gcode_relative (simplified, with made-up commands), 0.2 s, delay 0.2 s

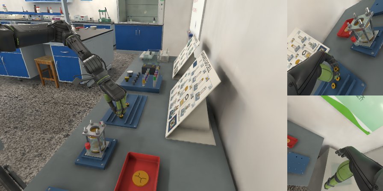R 502 -148 423, 0 0 -100, 100 0 0, 96, tips 15 -12 123, 21 106 124, 4 106 125, -13 107 122, -28 104 102. L 430 430 62, 9 9 -99, -98 18 -8, 10, tips 16 -35 124, 24 -60 125, 6 -61 125, -10 -40 59, -21 -40 54. Base. Camera 787 -55 467, -38 79 -48, 90 44 1

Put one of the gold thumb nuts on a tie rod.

T2 G91 G1 X1.2 Y-11.4 Z34.6 A-0.2 B0.0 C17.8 S0.0
T2 M100 (ring) 0.1 -0.6 -1.1
T2 M100 (little) -0.2 -0.5 -1.0
